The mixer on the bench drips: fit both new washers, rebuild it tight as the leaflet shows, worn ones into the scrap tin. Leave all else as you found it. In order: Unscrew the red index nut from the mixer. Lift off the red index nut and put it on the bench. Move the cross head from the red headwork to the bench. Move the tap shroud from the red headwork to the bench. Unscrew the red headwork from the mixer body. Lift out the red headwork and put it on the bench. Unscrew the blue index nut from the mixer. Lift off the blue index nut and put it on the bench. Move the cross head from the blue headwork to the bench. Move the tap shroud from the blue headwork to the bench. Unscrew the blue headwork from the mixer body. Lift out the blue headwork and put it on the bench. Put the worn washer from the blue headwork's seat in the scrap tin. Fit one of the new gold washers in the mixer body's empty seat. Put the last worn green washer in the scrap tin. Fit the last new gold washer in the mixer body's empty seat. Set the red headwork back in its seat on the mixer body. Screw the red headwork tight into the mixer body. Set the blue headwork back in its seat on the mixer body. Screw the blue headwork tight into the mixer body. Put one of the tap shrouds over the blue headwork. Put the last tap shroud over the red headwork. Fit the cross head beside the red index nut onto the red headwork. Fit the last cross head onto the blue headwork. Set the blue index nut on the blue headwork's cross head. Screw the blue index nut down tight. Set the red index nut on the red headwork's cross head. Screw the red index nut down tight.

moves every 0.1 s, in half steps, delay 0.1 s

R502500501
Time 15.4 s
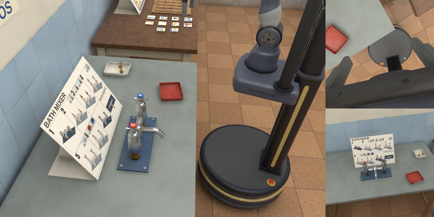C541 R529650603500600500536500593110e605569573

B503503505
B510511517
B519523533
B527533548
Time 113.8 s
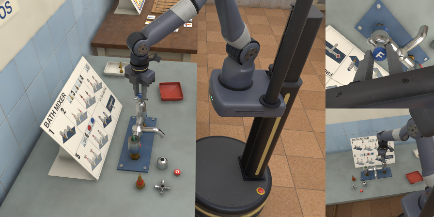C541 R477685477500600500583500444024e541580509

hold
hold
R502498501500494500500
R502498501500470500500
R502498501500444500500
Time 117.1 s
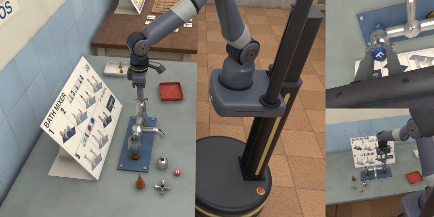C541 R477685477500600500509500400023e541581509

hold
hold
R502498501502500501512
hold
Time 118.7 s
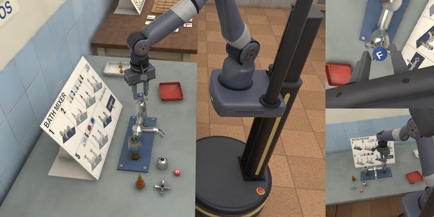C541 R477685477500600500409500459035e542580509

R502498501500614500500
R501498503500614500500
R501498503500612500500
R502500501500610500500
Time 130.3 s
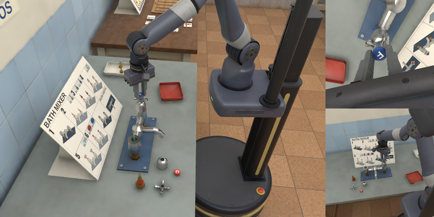C541 R477684478501600500427501431023e542580509

R502490501499386502500
R504488502500400500500
R504496502500418500500
R501498503500452500500
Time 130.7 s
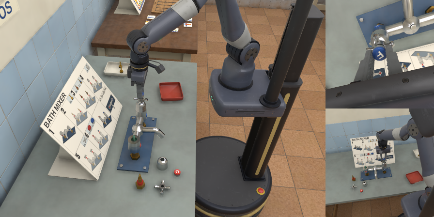C541 R478683477500600500504500400023e542580509

hold
hold
hold
R506484505500520500500
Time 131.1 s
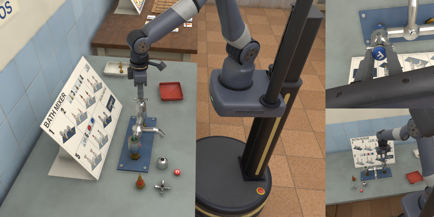C541 R477683478500600500511500401023e542580509

R512468511500544500500
R526464527500570500500
R543474543500590500500
R552492552500602500500
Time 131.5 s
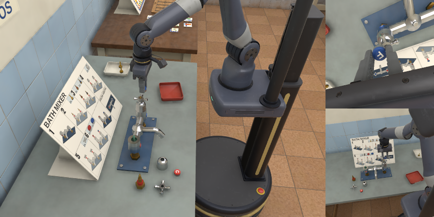C541 R483677483500600500463500407023e549575514

R553512555500606500500
R551532554500610500500
R547546547500610500500
R539560538500610500500
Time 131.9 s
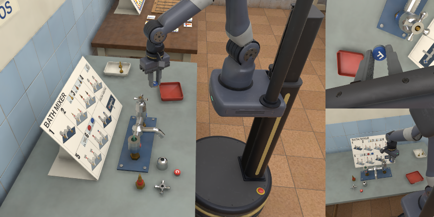C541 R494683493500600500407500463023e556572519

R531566532500608500500
R526570527500608500500
R522574523500610500500
R518576518498610499500
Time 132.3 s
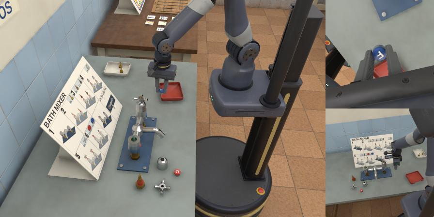C541 R500699499500600500409500542023e550574518

R513578514498610499500
R511578510500610500500
R507576508500608500500
R504570505499598502500
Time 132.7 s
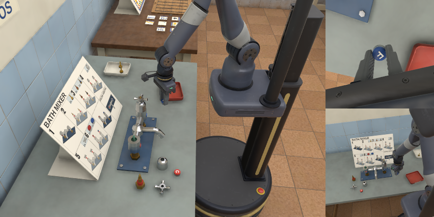C541 R502716501501600500469500595023e538581514

R503560504499582502500
R501546503500550500500
R501534503500520500500
R502524501500506500500
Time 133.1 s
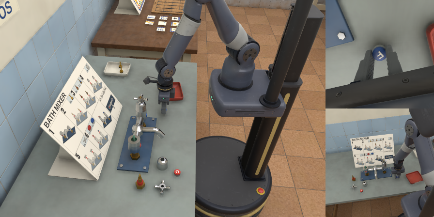C541 R502727502500600500508500600023e529588511

R502516501
R502508501
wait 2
R500502500
R500500500500500500513
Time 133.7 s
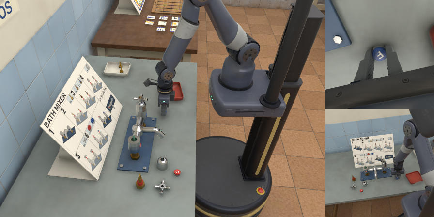C541 R502728502500600500509500600023e528589511

hold
hold
hold
R501494503500500500536
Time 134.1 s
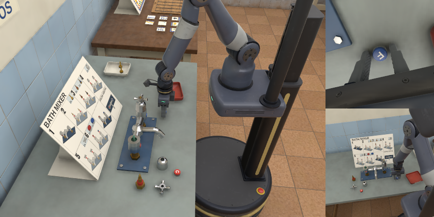C541 R502728501500600500509500600036e528590510

R501474503
R502448501
R500420500
R498402499
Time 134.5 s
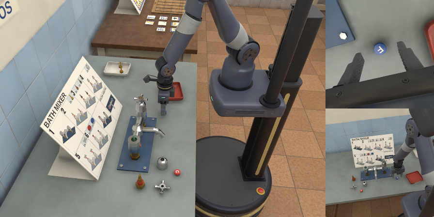C541 R502718501500600500509500600072e536583513

R496390495
R493388492500500500500
R485388485
R478390477
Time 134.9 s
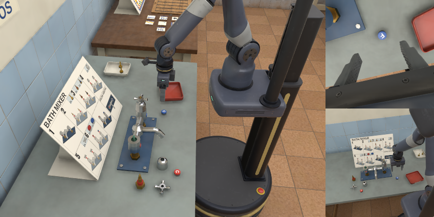C541 R500697500500600500509500600072e550575518

R467396464
R456410454
R439438439
R429470429
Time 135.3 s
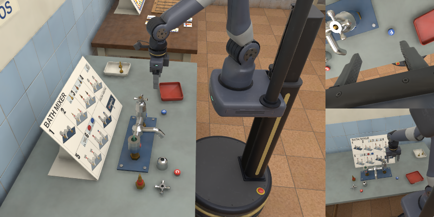C541 R490675490500600500509500600072e556572518

R432516433
R442548443
R466560466
R489554487
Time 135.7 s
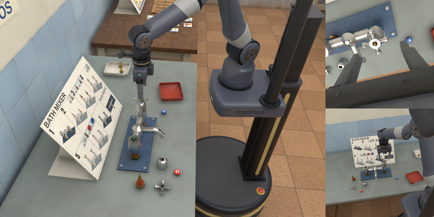C541 R478681478501600501509499600072e545578511

R500542500
R501530503
hold
R501504503499500502460
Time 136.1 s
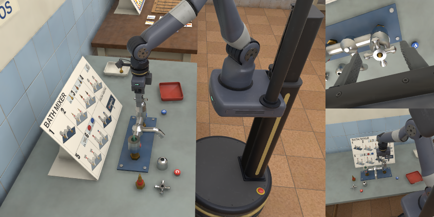C541 R477689477500600500509500600072e540582508

R502500501499500502460
R502498501500500500460
R502498501500500500460
R501498503500500500490
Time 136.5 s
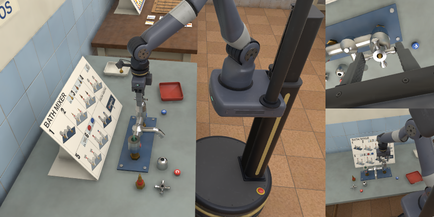C541 R477690477500600500509500600057e540582508

R501498503500500500490
R501498503500500500490
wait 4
R502478501
R504456502
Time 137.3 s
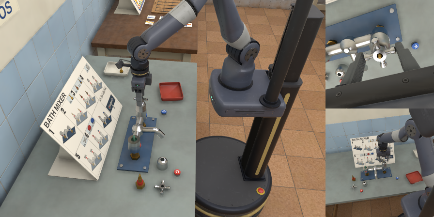C541 R477689477500600500509500600057e540582508

R509442505
R519442510
R546464520
R570494530
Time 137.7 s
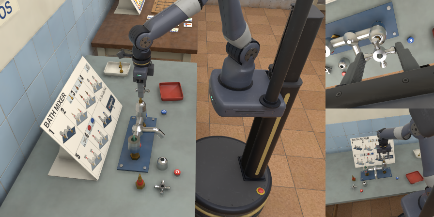C541 R482678479500600500509500600057e548576512

R585524536
R591548538
R587564537
R582574534
